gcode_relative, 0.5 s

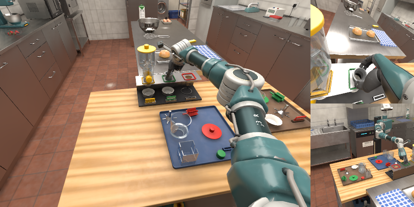R 738 -499 159, 23 19 -95, 63 -78 0, 41, tips 16 16 125, 24 73 125, 6 72 125, -10 43 56, -22 42 51. Base. Head -30 41. Camera 128 -48 581, 65 -38 -66, -50 -86 0

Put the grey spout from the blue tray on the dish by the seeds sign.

G91 G1 X-0.4 Y-0.1 Z-11.0 A0.0 B0.0 C0.0 S26.8
